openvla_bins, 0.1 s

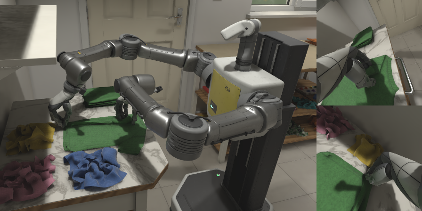R -381 73 1129, 9 84 53, -95 23 -22, 0, tips 19 52 131, 19 61 136, 6 55 133, -11 53 131. L -124 56 1182, -5 87 49, 66 39 -64, 43, tips 14 -21 134, 25 -81 135, 6 -81 135, -12 -81 132. Base. Camera 1457, 5 -87 -49

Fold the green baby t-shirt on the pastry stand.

128 128 128 128 128 128 0 128 128 128 128 128 128 128 128 128 128 128 128 128 129 127 128 128 128 107 128 128 128 128 128 128 128 128 128 128 128 128 128 128 128
